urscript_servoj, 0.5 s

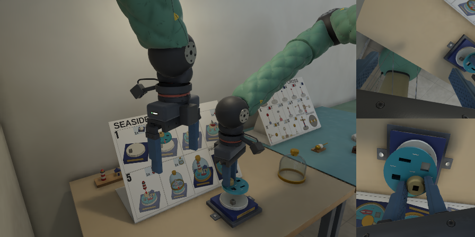R joints 93 61 -124 133 -111 67 -106, 519 -277 94, 0 -1 -100, -2 100 -1, 27. L joints 134 1 -138 124 -61 34 -93, 539 -66 260, 0 0 -100, 0 -100 0, 110. Torso joints 820. Camera 254 270 490, 60 -73 -32, -78 -63 -4
servoj([1.6313, 1.0687, -2.1576, 2.3131, -1.9426, 1.1734, -1.8436]) # right
rq_move(192) # right
servoj([2.3385, 0.0256, -2.4157, 2.1707, -1.0681, 0.5965, -1.6210]) # left
rq_move(0) # left
set_torso([0.820])

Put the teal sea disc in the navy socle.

servoj([1.6070, 1.0442, -2.1590, 2.3031, -1.9668, 1.1535, -1.8702]) # right
rq_move(255) # right
